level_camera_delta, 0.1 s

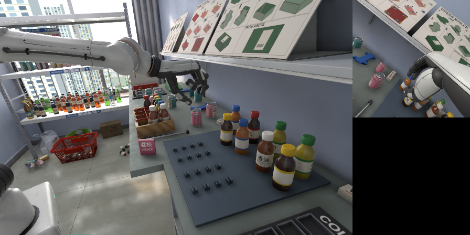R 55 181 635, 41 88 22, 78 -47 41, 41, tips 21 35 176, 34 98 178, 9 97 178, -14 57 94, -31 56 84. Base. Camera 1219, -3 39 92, 100 8 0

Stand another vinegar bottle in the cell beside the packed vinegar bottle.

R524518465501498497501t500500500i499500500m500500500r500500499l501500500 B500500500
